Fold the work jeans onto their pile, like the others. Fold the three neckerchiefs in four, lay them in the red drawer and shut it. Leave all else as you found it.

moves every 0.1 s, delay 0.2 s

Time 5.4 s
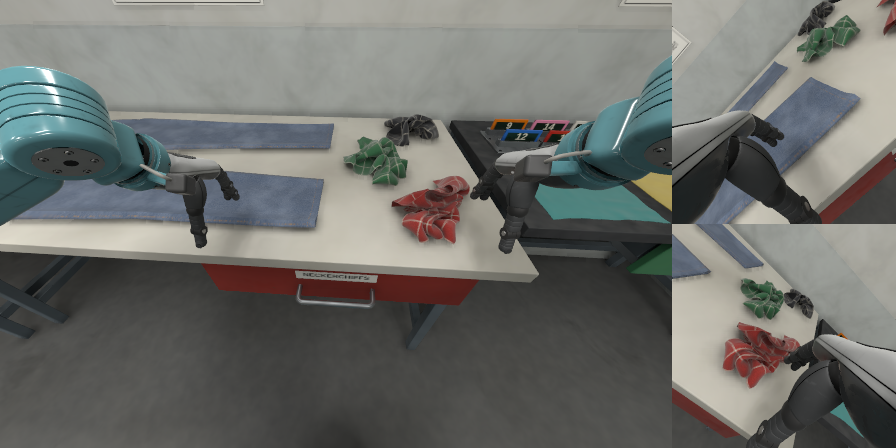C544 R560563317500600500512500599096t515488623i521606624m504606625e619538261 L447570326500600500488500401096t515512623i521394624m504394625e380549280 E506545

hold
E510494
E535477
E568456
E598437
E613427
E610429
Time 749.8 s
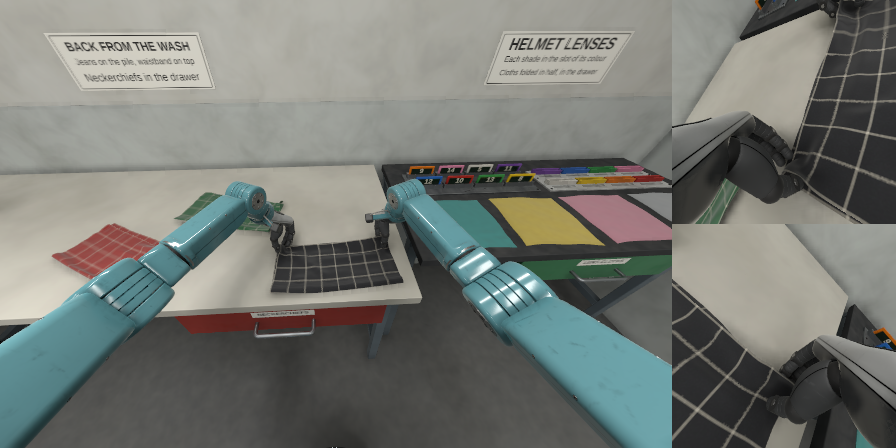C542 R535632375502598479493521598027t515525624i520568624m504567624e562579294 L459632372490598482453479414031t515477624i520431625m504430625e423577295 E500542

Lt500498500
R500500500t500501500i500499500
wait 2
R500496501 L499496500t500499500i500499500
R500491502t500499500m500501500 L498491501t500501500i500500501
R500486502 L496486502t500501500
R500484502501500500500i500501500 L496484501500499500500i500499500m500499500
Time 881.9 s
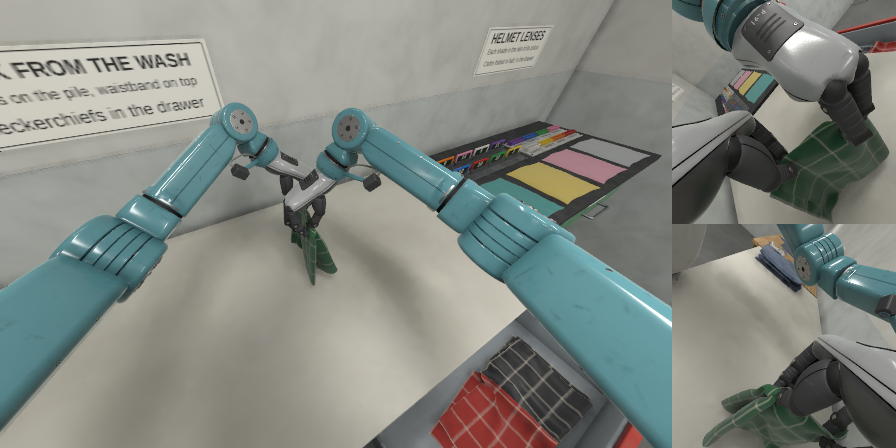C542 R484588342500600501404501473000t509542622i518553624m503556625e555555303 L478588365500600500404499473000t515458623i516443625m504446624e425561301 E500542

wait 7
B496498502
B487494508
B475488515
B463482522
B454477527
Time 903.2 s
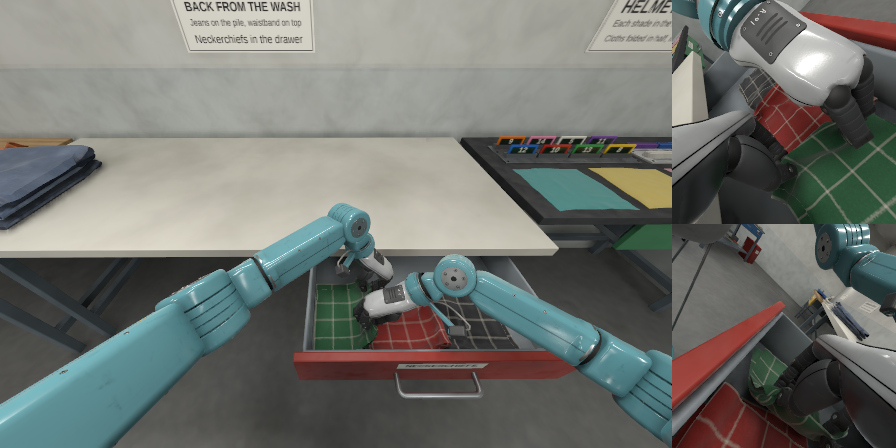C542 R519632310481598500402481502000t509542622i518553624m503557625e604588265 L519632334476597500403476502000t515458623i516443625m503447624e454578291 E500542

R504504499 L504504500
R504504500 L504504500
R504504501 L505505500500500501500
R505504500 L505504500
R505504500 L504504500e505495501
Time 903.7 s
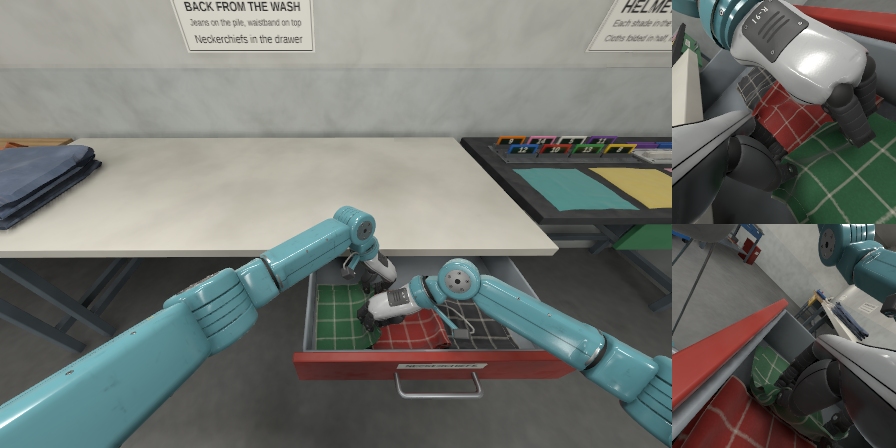C542 R521634310480598500402480501000t509542622i518553624m503557625e605588263 L521634334475597500403475502000t515458623i516443625m503447624e457577291 E500542

R504504500 L504504500e505495501
R504504500 L505504500500500501500e506496500
R504505500501500501500e504498499 L505504500e507497500
R504504500e504498498 L504504500e506497500
R504504500 L504504500e507496499
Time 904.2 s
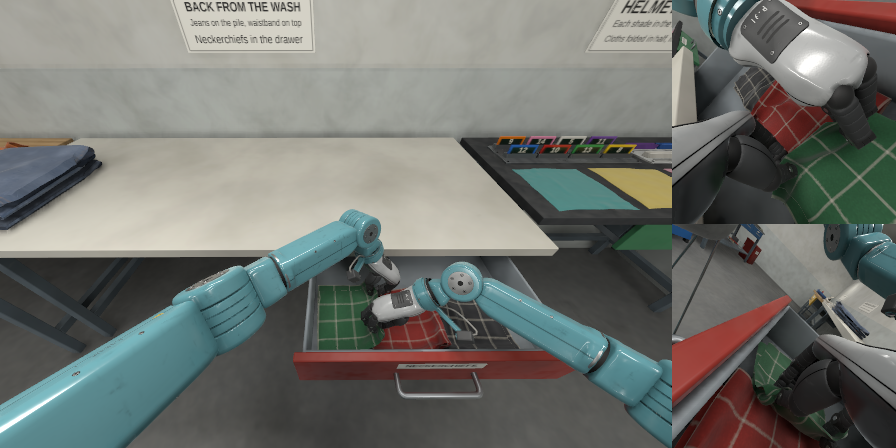C542 R524637310480598500402480501000t509542622i518553624m503557625e606588262 L524637334473596500404473502000t515458623i516443625m503447624e461575291 E500542

R504504500 L504504500e507496499
L502502500501500501500
R501501500
L500500500500500500500
hold
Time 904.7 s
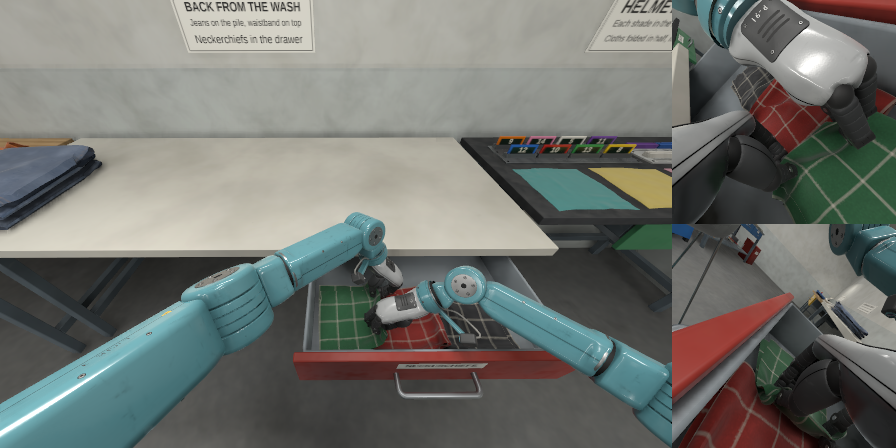C542 R525638310479598501402479501000t509542622i518553624m503557625e606588261 L526639334472596500404472501000t515458623i516443625m503447624e463574291 E500542

hold
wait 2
R500499500 L501499500
R501498500t509521491i502486494m501491496 L501498500t503479490i503518492m501505497
R502497500t507505498i502497498m501499498 L501497500t501495497i504508496m500497499e500495503
R501497500t506496501i502504501m501501500 L501497500t500504501i505501500m500496501e499494503
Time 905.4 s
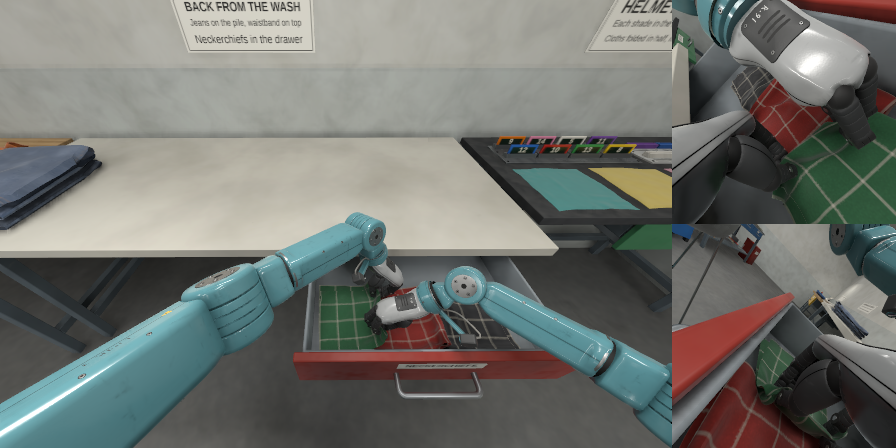C542 R525638310480598501402480501000t509542622i518553624m503557625e607588261 L526639334473596500404473501000t515458623i516443625m503447624e464574291 E500542

R501497500t505487502i501511501m501508500 L501497501t500513502i503493501m501490502e500495503
R501497500t505491502i501508502m500504501 L501497500t499510502i502495501m501494502e500496502
R502497501t502489501i501509501m500507500 L501498500t499512501i501491501m501492501e500496502
Rt500489500i500510500m500509500 L501498500t500511500i501489500m500490500e500496502
R501499500t499488500i500512500m500512500 Lt500512500i500488500m500489500e500498502
